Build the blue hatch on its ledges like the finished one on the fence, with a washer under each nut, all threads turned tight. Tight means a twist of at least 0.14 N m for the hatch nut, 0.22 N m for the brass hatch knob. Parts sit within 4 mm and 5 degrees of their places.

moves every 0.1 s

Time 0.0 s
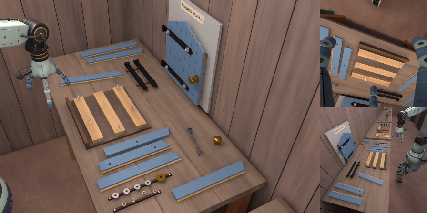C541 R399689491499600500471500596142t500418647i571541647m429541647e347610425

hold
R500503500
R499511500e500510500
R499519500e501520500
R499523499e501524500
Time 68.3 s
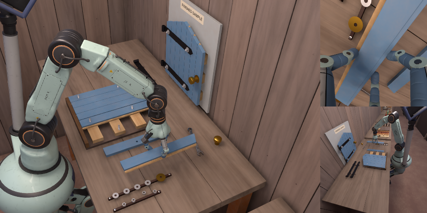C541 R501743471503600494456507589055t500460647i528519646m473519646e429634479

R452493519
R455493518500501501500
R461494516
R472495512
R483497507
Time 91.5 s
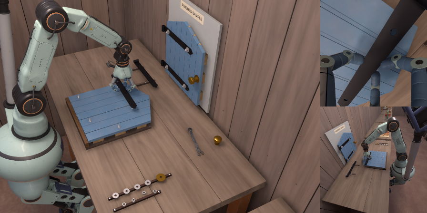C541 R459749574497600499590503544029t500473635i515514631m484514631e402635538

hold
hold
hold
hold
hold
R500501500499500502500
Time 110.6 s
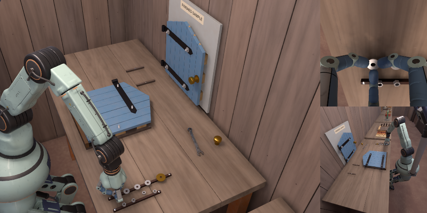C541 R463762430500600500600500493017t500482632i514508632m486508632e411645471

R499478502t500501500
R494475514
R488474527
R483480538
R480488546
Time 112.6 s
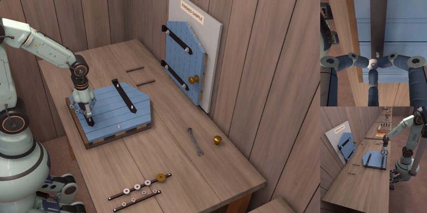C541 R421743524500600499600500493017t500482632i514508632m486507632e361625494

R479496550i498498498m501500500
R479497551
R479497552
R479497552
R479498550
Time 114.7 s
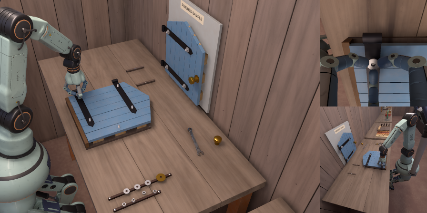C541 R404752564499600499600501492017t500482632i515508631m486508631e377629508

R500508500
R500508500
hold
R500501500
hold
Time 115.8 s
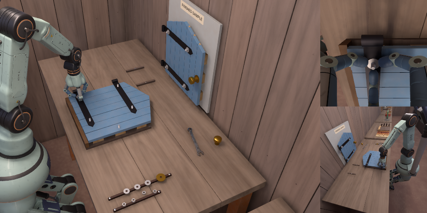C541 R404754564499600499600500492022t500479632i517509631m484509631e378629510

Rm497502500
Rt500499500i502501501m498502501
Ri501501501m498501501
R500497500
R500490500
R502481496500501500500
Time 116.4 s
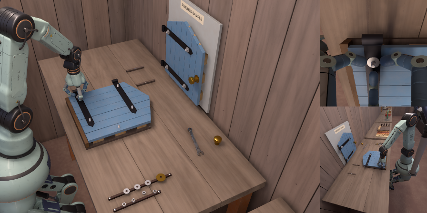C541 R404753564500600499600500492028t500478632i519511632m481511632e377629509

R506471489500503500500t500500501
R512473477500506500500t500497501i503502500m497502501
R520486463500508500500
R525497454500510500500
R526501451499511500500
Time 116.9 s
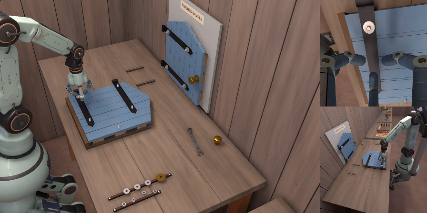C541 R412743549499600501598501480033t500475633i521512632m479512633e369626496

R525502451499511500500
R526503450499512500500
R526503450499511499500
R526503449499511499500
R526503450499511500500
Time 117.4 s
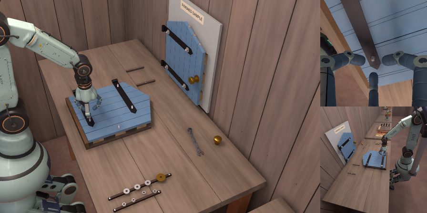C541 R426744522499600501592502460034t500475633i522513633m478512633e365626496

R527503450498511500500
R526503450498511499500
R526503450499511499500
R526504450499512500500
R526504449499512500500
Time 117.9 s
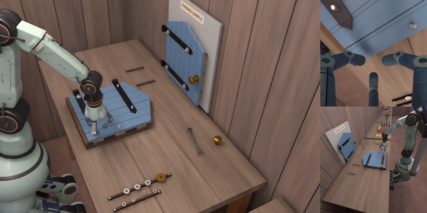C541 R440745495499600502581502441034t500475633i522513633m478513633e374627499

R526504450499511500500
R526505450498511500500
R526506450498511499500
R526506450499511499500
R526507450499511500500
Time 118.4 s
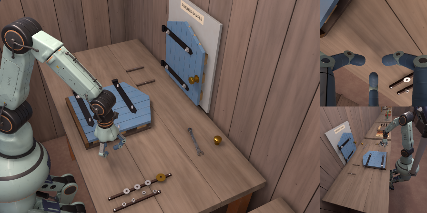C541 R453747471499600501568501427034t500475633i522513633m478513633e391632493

R526508450499511500500
R526509451499511500500
R526509451499511500500
R525509453499511499500
R522510458499510499500
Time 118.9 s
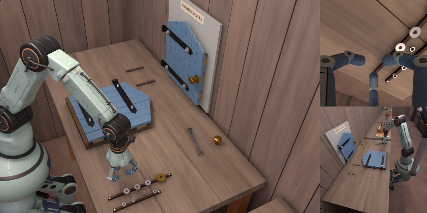C541 R467751444499600501551502414034t500475633i522513633m478513633e407641479

R516511469499507499500
R508513484
R503511495499501500500
hold
hold
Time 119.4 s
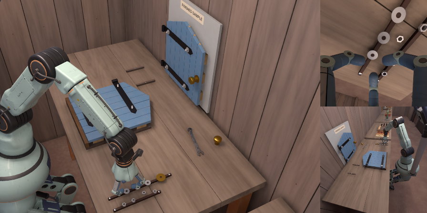C541 R473757433499600501544501410034t500475633i522513633m478513633e413647473

R500500500
hold
R500503500
R500508500
R501513500
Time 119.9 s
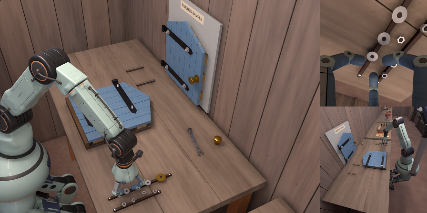C541 R473759433499600500544501410034t500475633i522513633m478513633e414647473

R501516501
R500516501
R500512500
R499508500
hold
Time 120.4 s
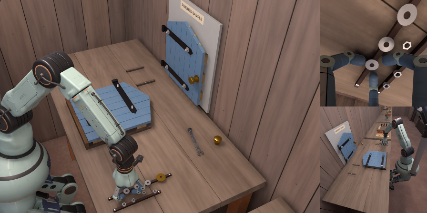C541 R473765433499600500544501410034t500475633i522513633m478513633e417650471

hold
Rt500507500i495497500m505497500
Ri490494500m510494500
Ri491495500m507496500
Rt500504500i495497500m505497500
Rt500499499i499500499m502499499
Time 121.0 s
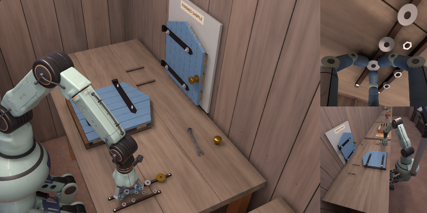C541 R473765433499600500544501410019t500481633i515508633m485509634e417650471

Rt500501498i497498497m505498497
Ri496498497
R501496500t500503499m505497497
R500491500t500502499
R500484500m503498498
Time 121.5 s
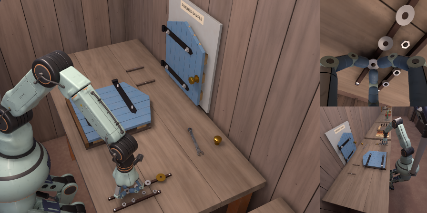C541 R474763433499600500544501410017t500482632i514508632m486507632e416649472

R499478502i496498498
R493474514
R485475527
R479482538
R476489544
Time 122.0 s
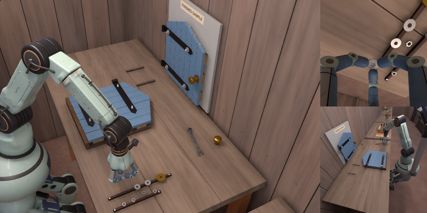C541 R468751444500600500544500410017t500482632i514508632m486507632e406640480

R475492547501500500500
R475492548
R475492547
R475493547
R475493547
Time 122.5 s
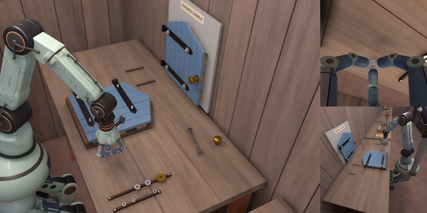C541 R453747470500600500544500410017t500482632i514508632m486507632e389631494

R475493548
R474494548
R474494547
R475494548
R475494549
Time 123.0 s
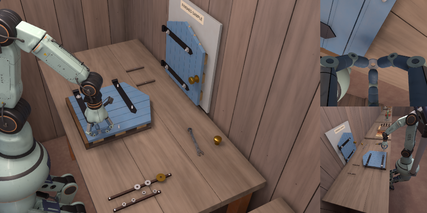C541 R439744496500600500544500410017t500482632i514508632m486507632e371627499

R474493548
R475494547
R477498544
R481503537
R489508522
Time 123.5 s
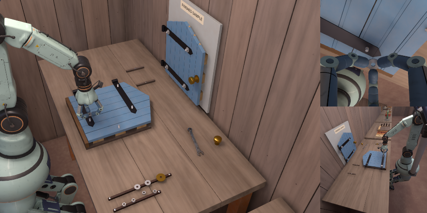C541 R425742519500600500544500410017t500482632i514508632m486507632e362625495

R496511509
R500508503t500501500i497497498
hold
R500500500
hold
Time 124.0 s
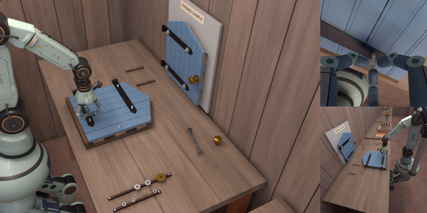C541 R424745522500600500544500410017t500481632i515507632m486507632e365626496

R500501500t500502499
R500506499i496498498
R500511499500501500500
R501513499
R500513499
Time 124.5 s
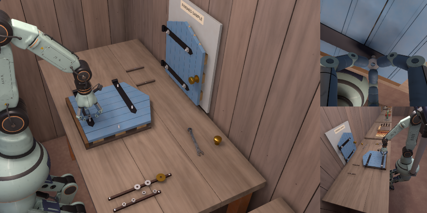C541 R425749521499600500543501410017t500481632i515507632m486507632e368626497

R500510499
R500508500
R500508500
R500508500
hold
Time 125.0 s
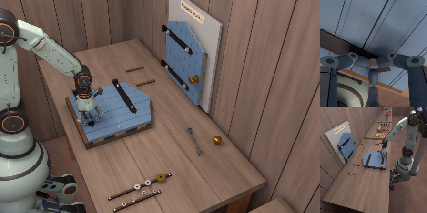C541 R425754521499600500543500410017t500481632i515507632m486507632e372627499

hold
hold
Rt500501500i498499499m501499500
Rt500500499i499500500m501500500
Rt500498500i502501500m498501500
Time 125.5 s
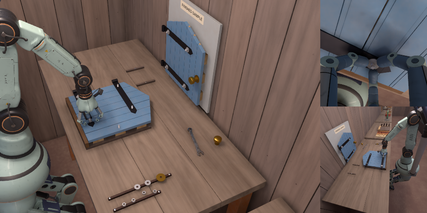C541 R424754521500600500543501410018t500481632i515507633m486507633e372627499

Rt500495500i504502500m496502500
Ri505502500m496503500
Rt500498500i504503500m495503500
Ri502503500
Rm498502500
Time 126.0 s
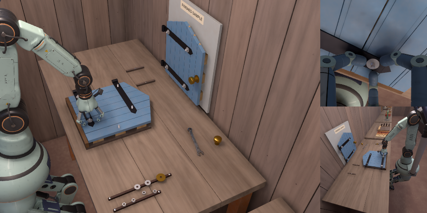C541 R425754521500600500543500410028t500477632i519510632m481510632e372627499

R500497500
R500490500
R503481496
R508472488
R516475476t500497500i503502500m497501500
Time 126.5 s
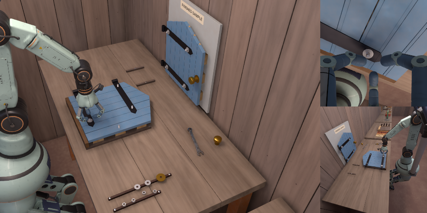C541 R427745518500600501543501410029t500477632i520511632m480511633e366626497

R525488464
R531499456m498501500
R532504453i501501500m499501500
R532505453
R532505454
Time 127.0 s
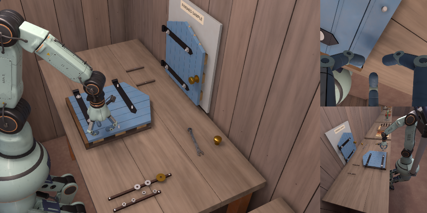C541 R444744494499600502543502410035t500474632i522513633m478513633e375627499

R532506454
R533506453
R532507454
R532508453
R532508454
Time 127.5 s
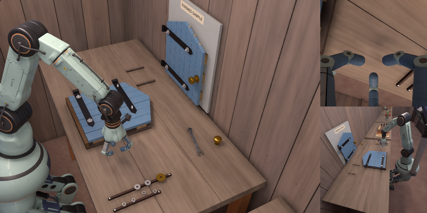C541 R462747469499600502543502410035t500474632i522513633m478513633e394633492

R532508454499499500500
R532509454
R532509455
R530509456
R527510460
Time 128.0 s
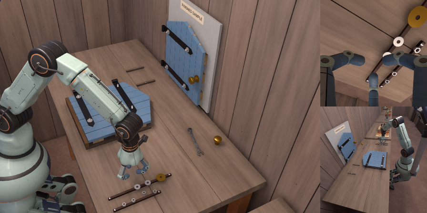C541 R479752444499600502544502410035t500474632i522513633m478513633e412644479

R521511470
R511513485
R503511496
R501505499
hold
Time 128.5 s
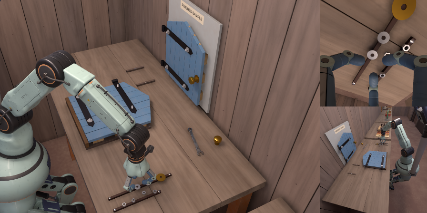C541 R484756438499600501544501410035t500474632i522513633m478513633e418651474

R500500500
hold
R500503501
R500508501
R500513500499500500500
R500516500
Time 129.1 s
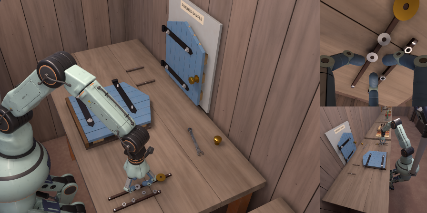C541 R484760438499600500544501410035t500474632i522513633m478513633e419652474

R500516501
R500512501
R500507500
R500503500
R500501500
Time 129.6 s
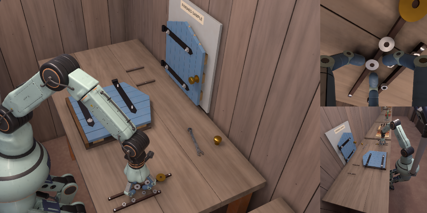C541 R483765438499600500544500410035t500474632i522513633m478513633e421654473

Rt500506500i495497500m505497500
Rt500501500i498499500m501499500
Rt500503499i496498498m504498498
Rt500503500i496497500m505497500
Rt500509500i496498500m504498500
